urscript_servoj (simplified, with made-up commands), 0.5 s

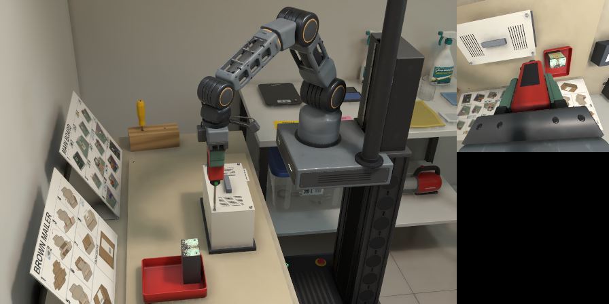R joints -40 28 84 1 68 38, 447 327 1136, 0 1 -100, -3 100 1, 42. Torso joints 592. Base. Camera 595 1576 1920, -12 -84 -52, -99 13 2
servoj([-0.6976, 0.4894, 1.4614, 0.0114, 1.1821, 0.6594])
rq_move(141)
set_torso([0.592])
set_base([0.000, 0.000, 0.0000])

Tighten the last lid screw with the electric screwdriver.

servoj([-0.6213, 0.3752, 1.5721, 0.0038, 1.1854, 0.6173])
rq_move(169)
